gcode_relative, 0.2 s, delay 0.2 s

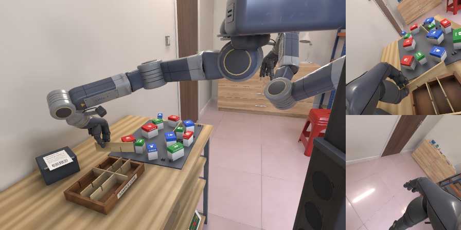R 532 -64 1058, 0 0 -100, 100 0 0, 96, tips 15 -12 123, 21 106 124, 4 106 125, -13 107 122, -28 104 102. L 188 673 899, 4 -7 -100, -99 15 -5, 0, tips 15 -39 124, 24 -53 125, 6 -53 125, -10 -42 56, -22 -41 51. Base. Camera -450 377 1259, 93 4 -37, 2 -100 -5

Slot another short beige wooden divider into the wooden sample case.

T2 G91 G1 X-4.1 Y-0.5 Z-7.5 A0.1 B-0.3 C-2.1 S0.0
